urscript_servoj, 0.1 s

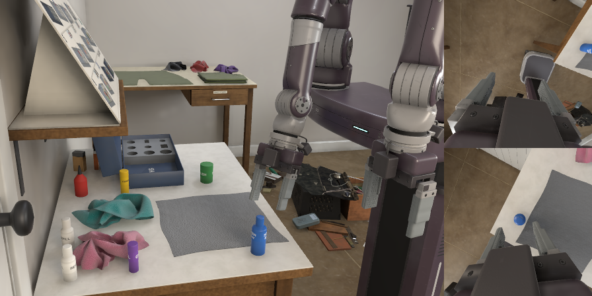R joints -39 5 75 85 38 -6 -28, 347 26 130, 31 17 -94, 47 -88 0, 62. L joints 29 6 31 129 0 13 -29, 269 303 222, 0 0 -100, 1 -100 0, 94. Torso joints 794. Base. Camera 807 780 574, -39 -85 -35, -92 40 3
servoj([-0.6828, 0.0793, 1.3029, 1.4902, 0.6665, -0.1075, -0.4850]) # right
rq_move(87) # right
servoj([0.4994, 0.0992, 0.5486, 2.2551, 0.0083, 0.2346, -0.4998]) # left
rq_move(0) # left
set_torso([0.794])
set_base([0.000, 0.000, 0.0000])

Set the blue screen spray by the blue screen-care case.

servoj([-0.6757, 0.1564, 1.4074, 1.3132, 0.6172, -0.1104, -0.4428]) # right
rq_move(93) # right
